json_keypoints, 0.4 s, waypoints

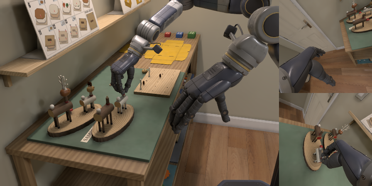R 592 -20 111, 6 4 -100, 81 58 8, 2, tips 14 37 124, 24 54 126, 6 54 125, -10 42 58, -22 41 52. L 374 380 233, 0 0 -100, -99 -17 0, 96, tips 15 12 123, 21 -106 124, 4 -106 125, -13 -107 122, -28 -104 102. Base. Camera 475 897 565, 5 -89 -45, -100 -4 -3
{"right": {"points": [584.1, -25.5, 230.6, 582.6, -26.8, 110.1, 600.7, -14.0, 111.8], "thumb": [14.5, 36.8, 124.4], "index": [23.7, 53.8, 125.9], "middle": [6.1, 54.3, 125.3], "ring": [-10.2, 42.1, 57.7], "little": [-22.0, 41.4, 52.3]}, "left": {"points": [374.1, 380.9, 353.5, 316.8, 370.7, 233.6, 431.1, 390.1, 233.3], "thumb": [15.1, 12.0, 123.1], "index": [21.1, -105.7, 124.2], "middle": [4.0, -106.2, 125.3], "ring": [-12.5, -106.9, 121.5], "little": [-28.1, -104.4, 102.2]}, "base": [0.0, 0.0, 0.000]}

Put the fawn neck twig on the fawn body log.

{"right": {"points": [584.5, -25.8, 225.4, 583.9, -26.5, 105.0, 600.2, -15.0, 106.5], "thumb": [16.3, 44.7, 122.2], "index": [22.3, 48.4, 123.9], "middle": [6.0, 51.5, 124.2], "ring": [-10.4, 42.5, 58.1], "little": [-21.6, 41.4, 52.3]}, "left": {"points": [374.1, 380.7, 353.5, 316.7, 370.6, 233.6, 431.1, 390.0, 233.4]}, "base": [-0.1, 0.2, 0.000]}
